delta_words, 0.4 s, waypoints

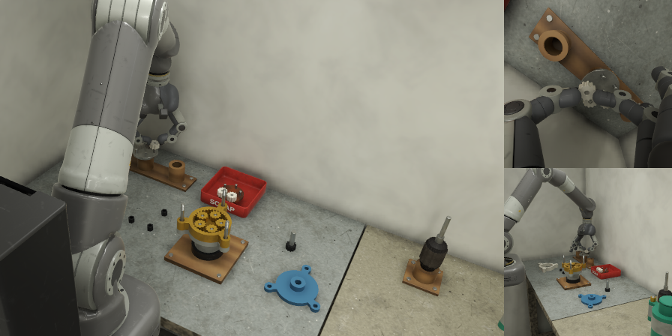R -167 764 1145, -3 100 -1, -96 -3 -28, 14, tips 0 -21 158, 30 95 176, 0 16 160, -30 95 176. Camera 853, 7 58 81, 99 -11 0

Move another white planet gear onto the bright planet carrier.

R down 17 close 14t500505498i500500500m500492497r500500500
